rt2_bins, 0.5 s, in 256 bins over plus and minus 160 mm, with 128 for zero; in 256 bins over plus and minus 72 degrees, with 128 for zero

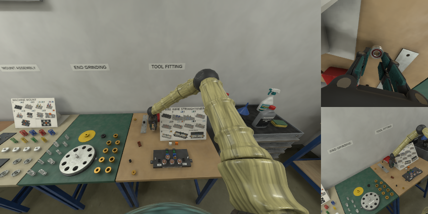R 861 -178 932, 21 -5 -98, 26 97 0, 32. Base. Head -17 36. Camera 135 -27 1697, 78 -24 -58, -29 -96 0

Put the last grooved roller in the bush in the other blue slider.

0 73 140 182 128 128 128 202 128 128 128 128 128
